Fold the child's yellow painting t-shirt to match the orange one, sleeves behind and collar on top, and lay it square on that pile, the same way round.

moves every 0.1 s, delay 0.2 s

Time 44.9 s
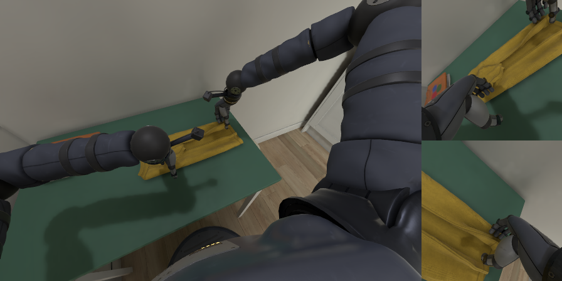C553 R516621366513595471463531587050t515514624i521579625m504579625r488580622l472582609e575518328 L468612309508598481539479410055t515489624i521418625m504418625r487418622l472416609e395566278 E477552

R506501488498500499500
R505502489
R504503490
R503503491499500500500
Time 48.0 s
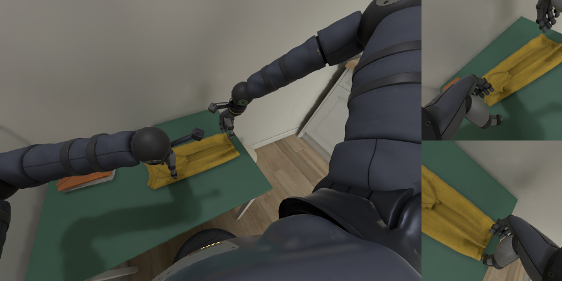C553 R520626357513594469463534586050t515514624i521579625m504579625r488580622l472582609e579518327 L469613309508598481539479410055t515489624i521418625m504418625r487418622l472416609e396566278 E477552

hold
R500499500
R502498502
R505497504501500501500
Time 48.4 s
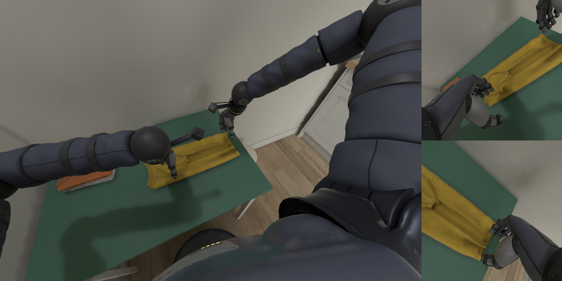C553 R520625357513594469463534587050t515515624i521579625m504579625r488580622l472582609e579518327 L469612309508598481539479410055t515489624i521418625m504418625r487418622l472416609e395566278 E477552

R507495507502500502500
R510493509503499502500
R514492512503499503500
R516491513503499504500
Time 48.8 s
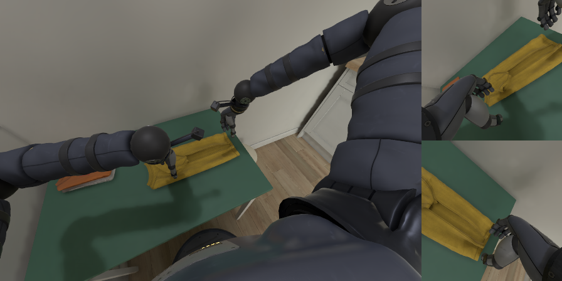C553 R523624359511595471462531587050t515515624i521579625m504579625r488580622l472582609e583518325 L469612309508598481539479410055t515489624i521418625m504418625r487418622l472416609e395566278 E477552

R519490514504498504500
R522489515505498505500
R524489516506498505500
R525490516506498506500
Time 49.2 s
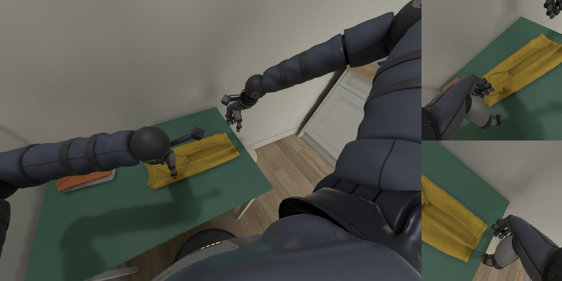C553 R530620365507597476458524588050t515515624i521579625m504579625r488580622l472582609e594520319 L469612309508598481539479410055t515489624i521418625m504418625r487418622l472416609e395566278 E477552

R526491515507498506500
R527492514508497506500
R528494513509497507500
R528497512509497507500
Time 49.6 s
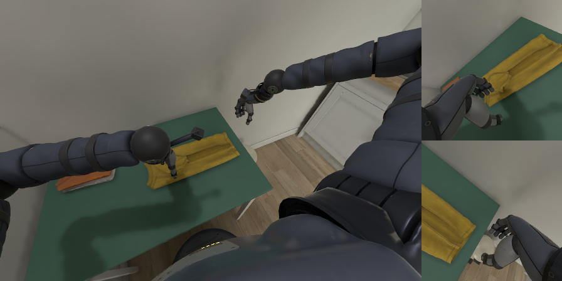C553 R541616372498599487454511588050t515514624i521579625m504579625r488580622l472582609e608526310 L469612309508598481539479410055t515489624i521418625m504418625r487418622l472416609e395566278 E477552

R529501510510497506500
R530506509509498505500
R530513507507498503500
R529520504505497501500
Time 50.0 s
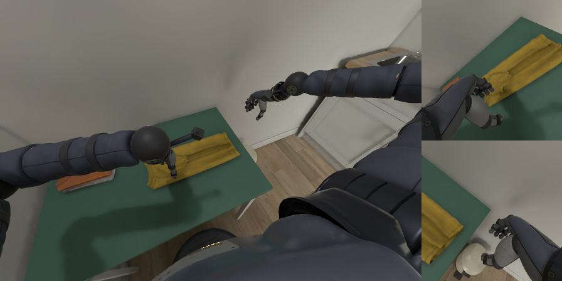C553 R554615378489599501450494586050t515514624i521579625m504579625r488580622l472582609e621542298 L468612309508598481539479410055t515489624i521418625m504418625r487418622l472416609e395566278 E477552

R524525501501496498500e507540485 Le500499500
R517528497497495497500e501533493
R510527495495493497500e497529499
R503528492493491497500e494528503
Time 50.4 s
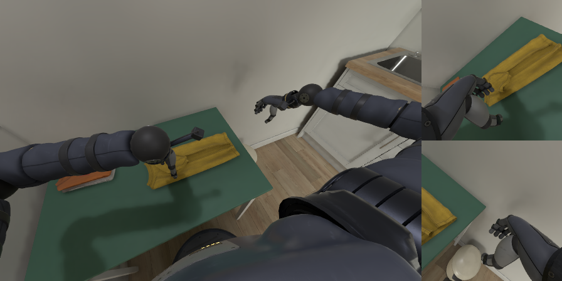C553 R565624379488599504446490583050t515515624i521579625m504579625r488580622l472582609e624560292 L468612309508598481539479410055t515489624i521418625m504418625r487418622l472416609e395565278 E477552

R495526493493489498500e491526507
R488524492493487499500e488526510
R482521492493484499500e486523513
R477518492494482500500e484520516
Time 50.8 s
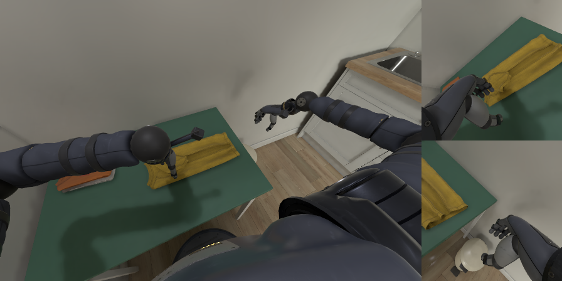C553 R565637375491599493434500575050t515514624i521579625m504579625r488580622l472582609e621572294 L468612309508598481539479410055t515489624i521418625m504418625r487418622l472416609e395565278 E477552

R472513493495481501500e482518518
R469509494496480502500e479516520
R467505495498478502500e478512522
R467502497499478502500e477509523
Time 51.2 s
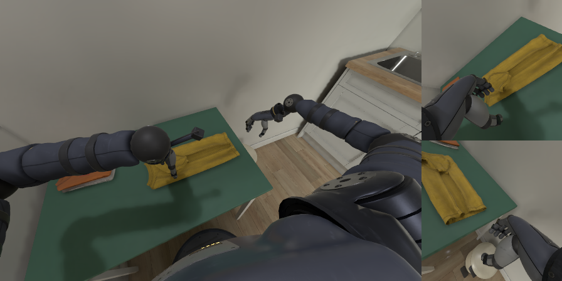C553 R554644372494598482416505553050t515514624i521579625m504579625r488580622l472582609e613581302 L469612309508598481539479410055t515489624i521418625m504418625r487418622l472416609e395565278 E477552

R467498498500478502500e476506523
R467495499501478502500e475503523
R468493499502478502500e476500522
R471491500502479502500e477497521
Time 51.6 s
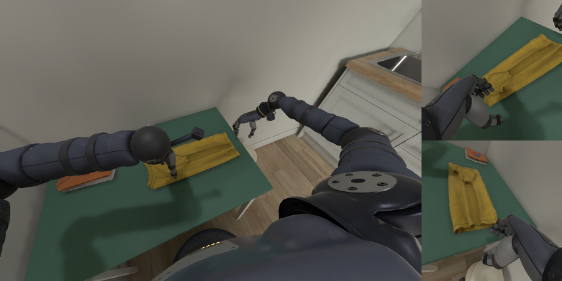C553 R540644371498598480402503522050t515515624i521579625m504579625r488580622l472582609e602583312 L469612309508598481539479410055t515489624i521418625m504418625r487418622l472416609e395565278 E477552

R474489501503481502500e477495521
R476488502503482502500e478494518
R479489502503483501500e480492516
R482489502503485501500e482492514
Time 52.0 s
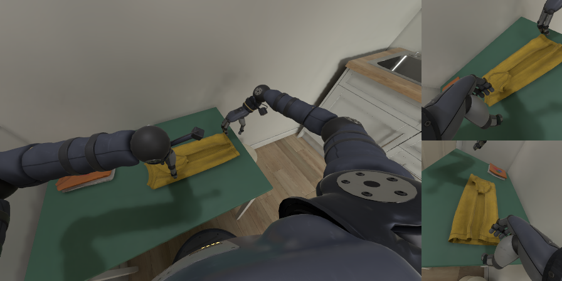C553 R528640371501599483400500491050t515515624i521579625m504579625r488580622l472582609e593582321 L469612309508598481539479410055t515489624i521418625m504418625r487418622l472416609e395565278 E477552

R485489502503488501500e486492511
R487490501502489500500e486493510
R490491501502491500500e488494509
R492493501502493500500e492494506
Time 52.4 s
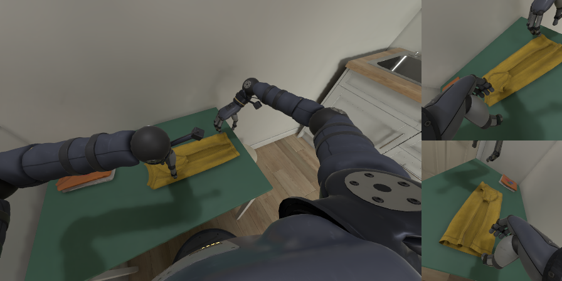C553 R520636372503599488405499470050t515514624i521579625m504579625r488580622l472582609e586578327 L469612309508598481539479410055t515489624i521418625m504418625r487418622l472416609e396565278 E477552

R495495501501496500500
R498497500500498500500
R500499500500499500500
hold
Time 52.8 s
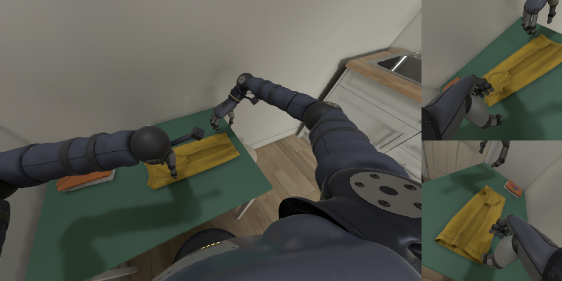C553 R517633373504599490408500461050t515515624i521579625m504579625r488580622l472582609e583576329 L469612309508598481539479410055t515489624i521418625m504418625r487418622l472416609e396565278 E477552

hold
L500500500
L502501501500502500500
L507503504498506500500
L513506506497510499500
R500500500 L517508509496513499500
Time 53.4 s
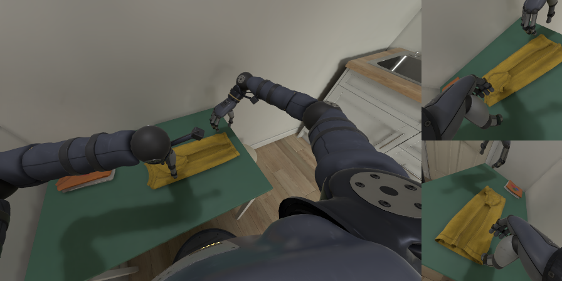C553 R517633373504599490408500460050t515515624i521579625m504579625r488580622l472582609e583576329 L469613309507598480537479409055t515489624i521418625m504418625r487418622l472416609e396565279 E477552

L521509511495517499500e513508508
L526510513496520498500e516510509
L529511516496523497500e519509510
L532512518497525497500e520509510
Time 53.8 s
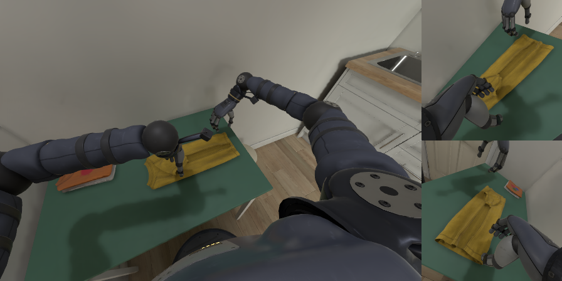C553 R517633373504599490408500460050t515515624i521579625m504579625r488580622l472582609e583576329 L477616313503596472515472405055t515489624i521418625m504418625r487418622l472416609e402568282 E477552

L534513519499527496500
L536513520501528495500
L537513521502529495500
L537513522504529495500
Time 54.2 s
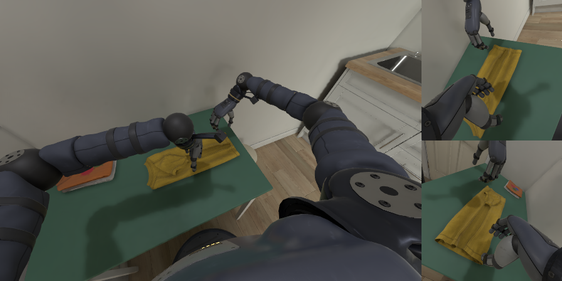C553 R517633373504599490408500461050t515515624i521579625m504579625r488580622l472582609e583576329 L491622321496595468477468408055t515489624i521418625m504418625r487418622l472416609e412572287 E477552

L536512523507528495500
L535511522509526495500
L533510522510524495500
L531508521511522495500
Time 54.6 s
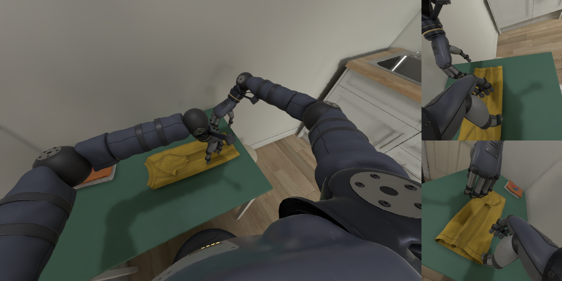C553 R517633373504599490408500460050t515515624i521579625m504579625r488580622l472582609e583576329 L507627331491597478438477425055t515489624i521418625m504418625r487418622l472416609e424576290 E477552

L528507520511520496500
L524506518511517497500
L520505515510514497500
L516504512509511498500
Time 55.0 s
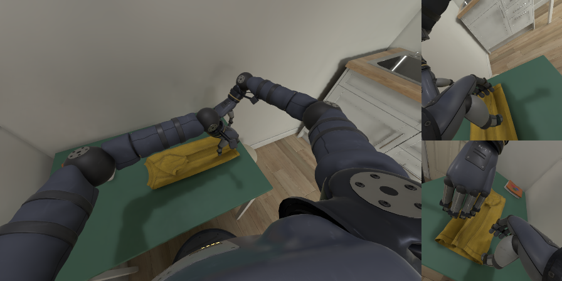C553 R517633373504599490408500460050t515515624i521579625m504579625r488580622l472582609e583576329 L521631340492600495416491446055t515489624i521418625m504418625r487418622l472416609e435578292 E477552

L512503510507508499500
L508502507505505499500
L504501503
L501500500501501500500
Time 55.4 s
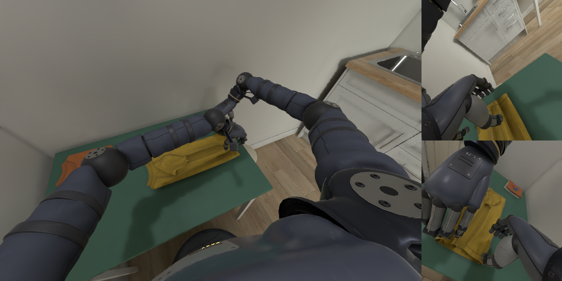C553 R517633373504599490408500460050t515515624i521579625m504579625r488580622l472582609e583576329 L527633346495600508409499459055t515489624i521418625m504418625r487418622l472416609e440580292 E477552

hold
hold
Le501506498
Le503515494
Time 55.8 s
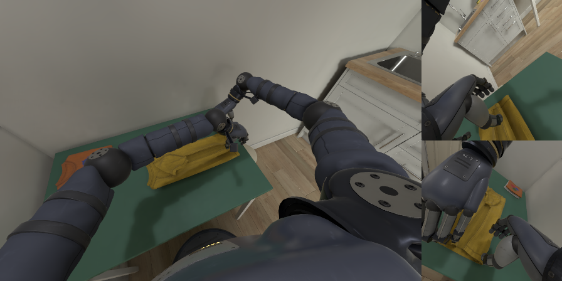C553 R517633373504599490408500460050t515515624i521579625m504579625r488580622l472582609e583576329 L528633346496599510408500461055t515489624i521418625m504418625r487418622l472416609e440580292 E477552

Le506522491
Le508523490
Le510523489
Le509518491
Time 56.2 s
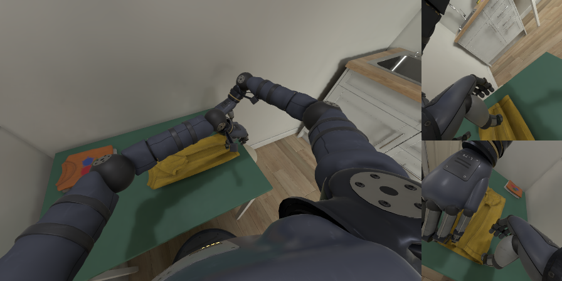C553 R517633373504599490408500461050t515515624i521579625m504579625r488580622l472582609e583576329 L528633346496599509408500461055t515489624i521418625m504418625r487418622l472416609e443588288 E477552

hold
hold
hold
R500503500t500505500i500495500m500496500r500495500l500496500 L500503500t500494500i500505500m500505500r500505500l500506500
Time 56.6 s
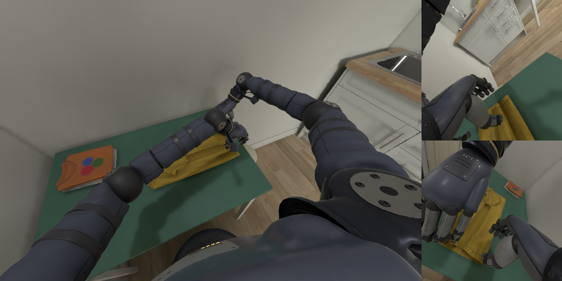C553 R517633373504599490408500460050t515515624i521579625m504579625r488580622l472582609e583576329 L528633346496599509408500461055t515489624i521418625m504418625r487418622l472416609e445593286 E477552

R500506499 L500506500e498499500
R500509499m500496500l500496500 L500509500i500505500m500505500r500505500l500506500e497497501
R500510499t500506499i500498499m500499500 L499510501t501500500i500501500m500501500r500504500l500503500e497497501
R500512499t500501500i500499500m500499500 L499512501t501493499i500503500m500502500e498499500
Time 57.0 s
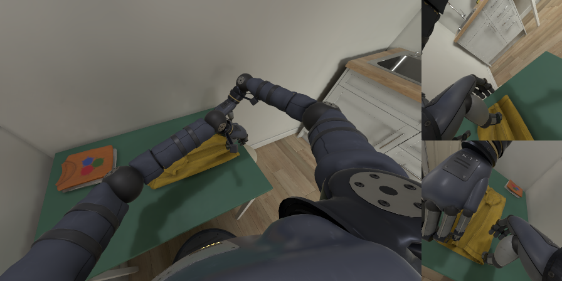C553 R517635373504599490408500461041t515519624i521575625m504575625r488575622l472578609e582577329 L528635346495599510408500461046t515484625i521423625m504423625r487422622l472421609e444592286 E477552

R499513499t500504499i500497500 L500513500t500498500m500502500e498499500
R499514500t500498501i500501501 L500514500t500493499i500504500e498497501
R500515500 L500514501t499501500i500501500e498495502
R500515499 L499514501t500501500e498494503
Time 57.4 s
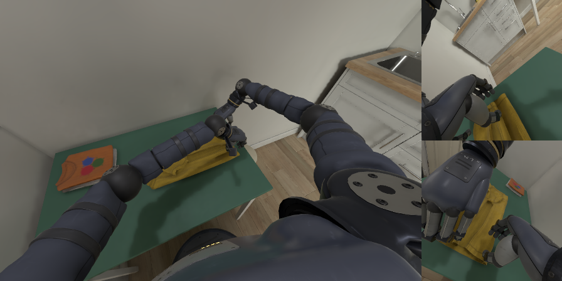C553 R517641373504599490408500461037t515522624i521573625m504575625r488575622l472577609e581580328 L528641346495599510408500461039t515480624i521426625m504425625r487425622l472423609e444591287 E477552

R500514499t500499500 L499515500500500499500
R500514499 L500514500
R500514499 L500513500
R500512499 L500512500
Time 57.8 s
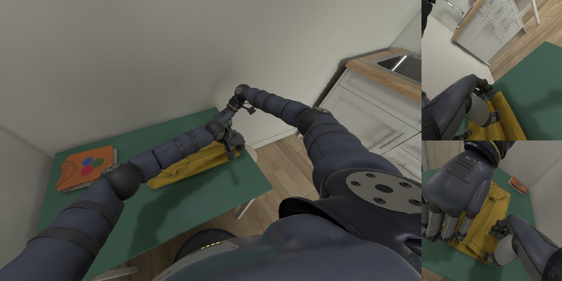C553 R517647372504599490408500460040t515519625i521574626m504575625r488575622l472577609e580582328 L528647347496599509408500460040t515480624i521426625m504425625r487425622l472423609e444591287 E477552

R500510499 L500511501
R500509500 L500509501
R500507500 L500507500
R500504499 L500504499
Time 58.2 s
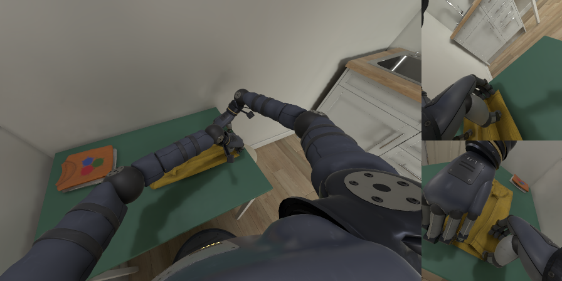C553 R517652372504599490408500461040t515519624i521574626m504575625r488575622l472577609e578584327 L528652347496599510408500461040t515480624i521426625m504425625r487425622l472423609e446593286 E477552

Rm500500501
R500500500 L500500500
hold
hold
R499501500 L500501500
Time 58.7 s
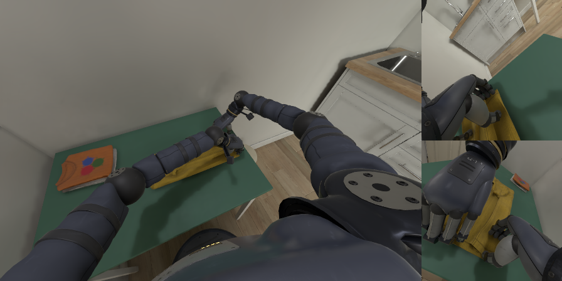C553 R517653372504599490408500460040t515519624i521574626m504574626r488575622l472577609e578585327 L528653347496599510408500461040t515480624i521426625m504425625r487425622l472423609e446593286 E477552

R500502500 L499503500
R500502500 L499504500
R500502500 L499504500
Rm501500500 L500504500
R500503500
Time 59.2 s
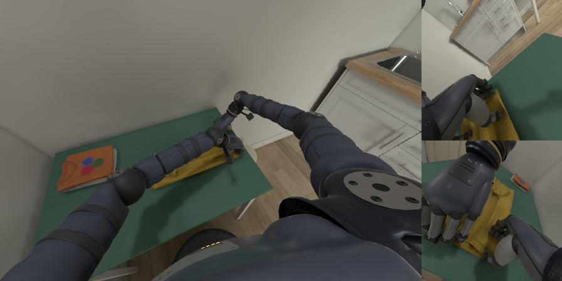C553 R517653372504599490408500460040t515519624i521574626m504574625r488575622l472577609e578585328 L528654347497599510408501461039t515480624i521426625m504425625r487425622l472423609e446594285 E477552

R500503500500500500500 L499504501
Rm500501500 Li500499501
R501503500
Lt500500501i500498501
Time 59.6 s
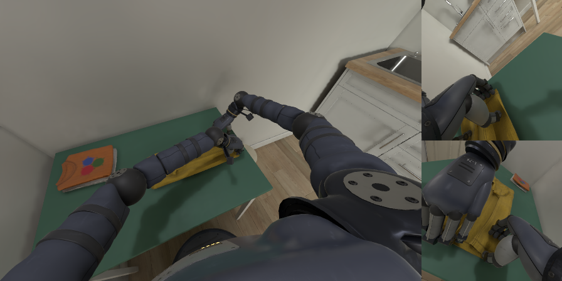C553 R517654373504600491408500460040t515519624i521574626m505574625r488574622l472577609e578585328 L528654348497599510408501461040t515481624i521427625m504426625r487425622l472423609e447594286 E477552

hold
Rr499501500 Lm501500500
Rm499502501
Ri500500499
Rt500502500i500497499m499500501r500499500l500499500 Lt500497500i500501500m500501501r500502500l500502500
R499503499t500505500i500495500m500496501r500495500l500496500 L497504500t500494500i500506500m500505501r500505500l500506500
R497504499 L496504499m499505500r500505500
R497504498t500505500i500496500m500496500r500495500l500495500 L495505499t500493500i500506500m500506500r500505500l500506500
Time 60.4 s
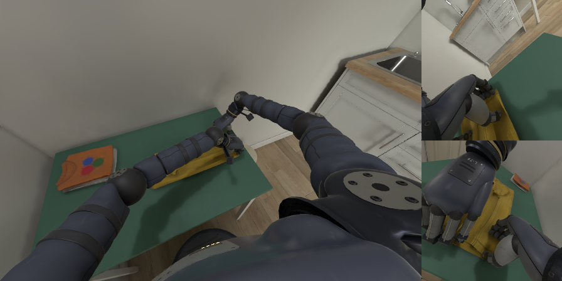C553 R517654372504600491408500460037t515521624i521572625m504573625r487574621l472576609e578585328 L528654348497599510408501461037t515480625i521428626m504427626r487427622l472425609e446594286 E477552

R497504498t500505500i500495500m500496500r500495500l500495500 L494505498t500493499i500507499m500506499r500505500l500505500
R497504498i500495500m500496501r500495500l500495500 L494504498t500493500i500506500m500506500r500505500l500505500
R496503498t500505500r500495500l500495500 L494504499t500494500i500506500m500506500r500505500l500505500
R496503498t500505500i500495500m500497501r500495500l500495500 L494504499t500495500i500505500m500505500r500505500l500505500
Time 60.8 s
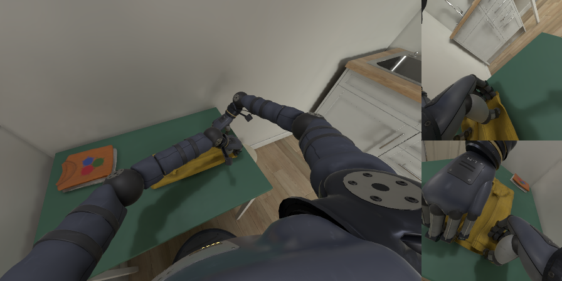C553 R515654372504600491408500461025t515525625i521566625m504566624r487567621l472570609e577586328 L526654347497599510408501461022t515472625i521435625m504434625r487433622l472432609e444595285 E477552

R496504498t500505500i500496500m500496501r500495500l500494500 L494505499t500494500i500506500m500505500r500505500l500505500
R496504498t500505500i500496500m500497501r500495500l500494500 L494505499t500494500i500506500m500505500r500505500l500505500
R496503497t499506500i500496500m500497501r500496500l501494500 L493505498t500495500i500506500m500505500r500505500l501505500
R497504498t499506500i500496501m500497501r500496500l501494500 L494505499t500494500i500507500m500506500r500505500l501505500
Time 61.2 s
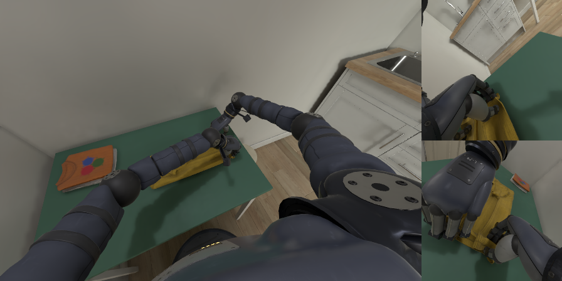C553 R513654371504600491408500460015t516530625i521560625m504559624r487560621l472563609e577586328 L525654346497599510408501461011t515466625i521440626m504440626r487439622l472438609e442595285 E477552

Rt500507499i500496500m500497501r500496500l500494500 Lt500494500i500508499m500506500r500506500l500505500
Rt500508499i500495500m500496501r500496500l500494500 Lt500493499i500503498m500506499r500506500l500505500
R500505500t500508499i500493499m500496500r500496500l500494500 Lt500491499i500502498m500507499r500506500l500505500
Rt500505499m500495500r500496500l500494500 Lt500495499m500507499r500506499l500505500
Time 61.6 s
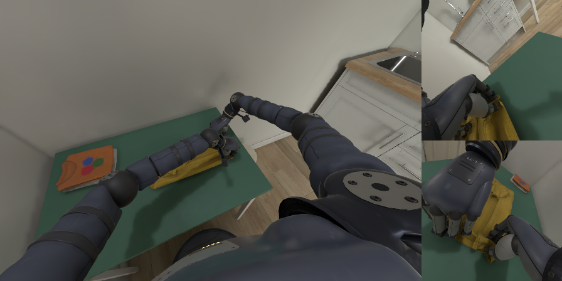C553 R513654371504600491408500460007t515534625i521556626m504555625r487555621l472556610e577586328 L524654346497599510408501461004t515463626i521444627m504445626r487445622l472444609e441595285 E477552

Rt500502499i500493499m500501500r500496500l500495500 Lt501493498i500505499m500503499r500505499l500504500
R501504500i500493499m500501500r500495500 Lt502480492i499512496m501506496r500505499l500504500
Rt500507498i500496499m500499500r500495500 Lt503469486i498517493m501509494
Rt501520494i499492496m500496499 Lt504464483i498519492m501511494
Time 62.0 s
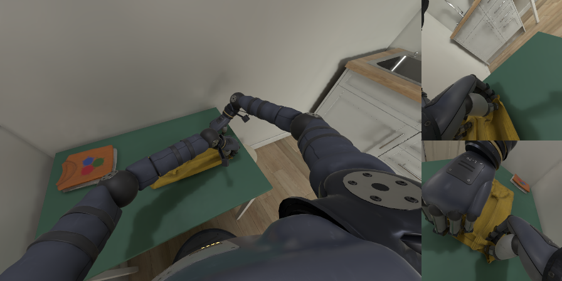C553 R512654371504600491408500460005t515533625i521552626m504554625r487551621l472549610e577586328 L524654346497599510408501461002t515462626i522444626m504446627r487451622l472450609e441595285 E477552

R501505500t503531488i498487493m500493497
Rt504536484i498483492m501492496 Li500519492
hold
hold
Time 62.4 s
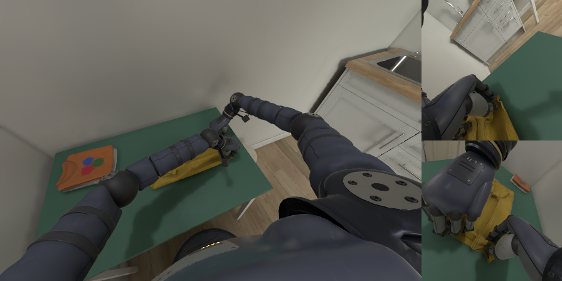C553 R512654371504600491408500460002t515536625i520553626m504553625r487548622l472549610e577586328 L524654346497599510408501461001t514461625i519445626m504445626r487452622l472451609e441595285 E477552

R501500500 L497500500
R501495500 L497495500
R499489500 L497489500
R498484499 L497485498
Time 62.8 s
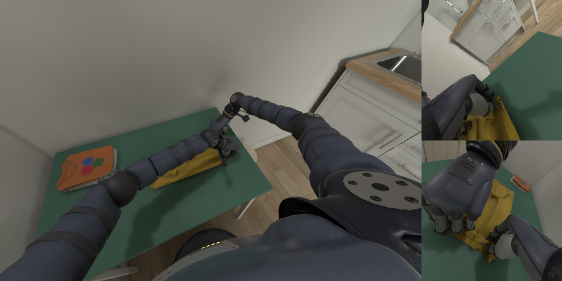C553 R513653370504599491408500460002t516536625i521553626m505553625r487547621l472549610e577586327 L523653345496599510408500461001t514461625i519445626m504445626r487452622l472451609e440595284 E477552

R497482499 L496482497
R495481498500500499500 L495481497
R494482498 L493482497500499500500e486487505
R493483497500500498500 L492483497500499499500e483483506
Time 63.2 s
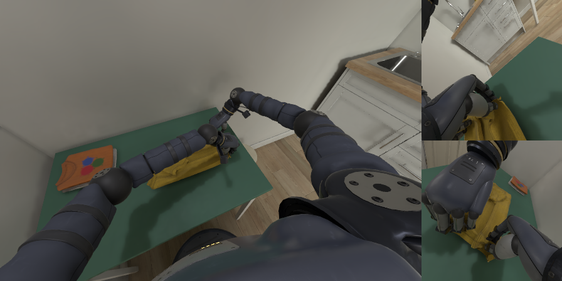C553 R511646370505599491408500460002t516536625i521553626m505553625r487547621l472549610e579583328 L521646344496599510408500461001t514461625i519445626m504445626r487452622l472451609e436592286 E477552

R492484496 L492484496e484487503
R491486496500500499500 L492486496501500499500e486493500
R492488496501500499500 L493488496
R493491497 L494490497500500499500
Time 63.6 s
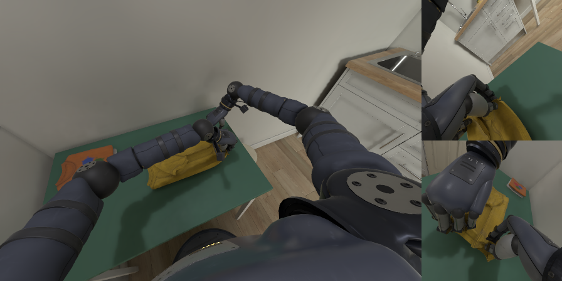C553 R508639368507599491408502460002t516536625i521553626m505553625r487547621l472549610e579580329 L518639343498599511408502460001t514461625i519445626m504445626r487452622l472451609e429587287 E477552

L496495498
R499499500
hold
hold
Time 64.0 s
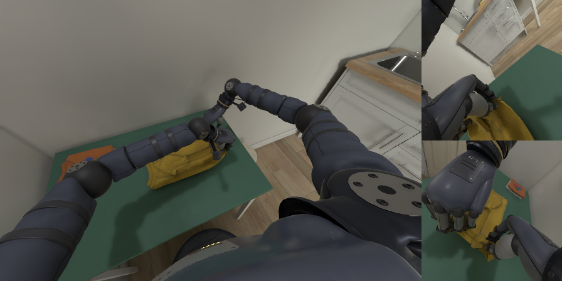C553 R506636367507599491408503460002t516536625i521553626m505553625r487547621l472549610e578580329 L516636342498599511408503460001t514461625i519445626m504445626r487452622l472451609e427586287 E477552

R499499499 L500499499
R497495498500500499500 L498495499
R495491498 L496491498501500499500
R493489498501500499500 L494489497501500498500
R492488497501500498500 L492488497
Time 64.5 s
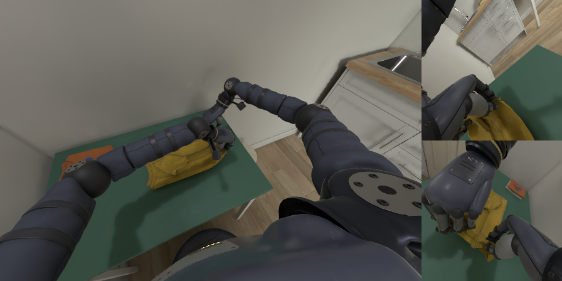C553 R505634367508599491408504460002t516536625i521553626m505553625r487547621l472549610e578579330 L515634342499599511408504460001t514461625i519445626m504445626r487452622l472451609e425586287 E477552

R491487496 L491487496500500498500
R490486495501500499500 L491486495501501498500
R489486495501500498500 L489486495501500498500
R487486495501500498500e494490505 L488486495501500498500
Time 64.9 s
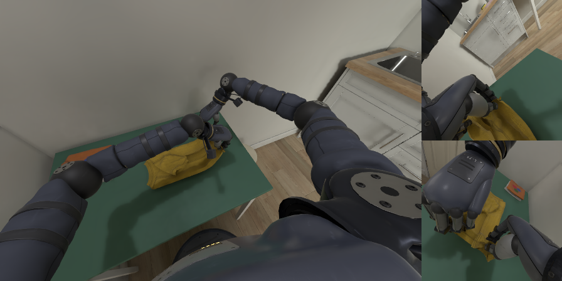C553 R501629366510599493408506461002t516537625i521553626m505553625r487547621l472549610e577577331 L512629340502599512408507461001t514461625i519445626m504445626r487452622l472451609e420584285 E477552

R486487494501501498500e493491505 L486487494501500498500
R485487494501501498500 L485487493501500498500
R484487493501500498500 L484488492500500498500
R482488492501500498500 L483489492501500498500
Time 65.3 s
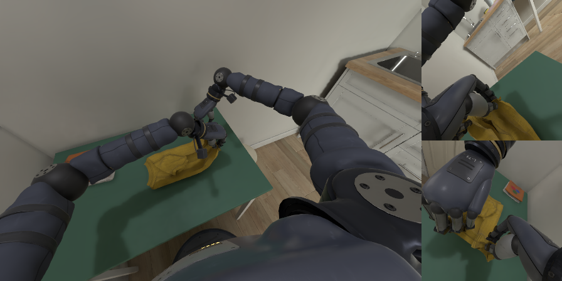C553 R496623363513599494408510461002t516537625i521553626m505553625r487547621l472549610e574574333 L506623338505599514409510461001t514461625i519444626m504445626r487452622l472451609e413583283 E477552

R479489491501500497500 L480489492501501497500
R478489491501500497500 L478489491501501497500
R477490490501500497500 L476490490501500497500
R476491489502500497500 L476493489501500497500
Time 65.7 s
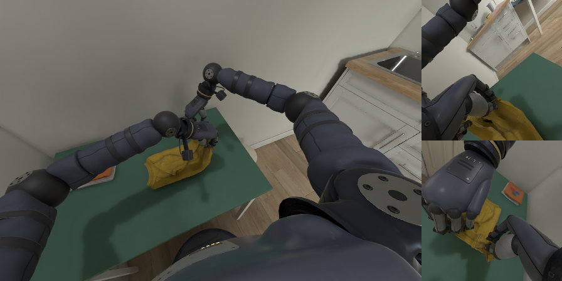C553 R487618360517598495409514461002t516537625i521553626m505553625r487547621l472549610e567572335 L498618335509598516409514461001t514461625i519444626m504445626r487452622l472451609e403583278 E477552

R475494489502500497500 L476495489501500497500
R475497490502500497500 L476497489501500497500
R475500490501500497500e477495503 L475501489501500497500e478500479
R475503489501500497500 L475504490501500497500e479501477
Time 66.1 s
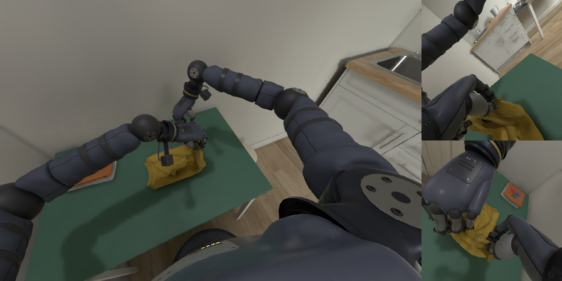C553 R476615356522598498410519462002t516537625i521553626m505553625r487547621l472549610e558571337 L487615330513598518410519462001t514461625i519444626m504445626r487452622l472451609e393583270 E477552

R475505489502500497500 L475506490501500497500e481502476
R475507489502500497500 L476507489501500497500
R476509490501500497500 L477509490501500497500
R478510491501500498500 L478510491501500497500
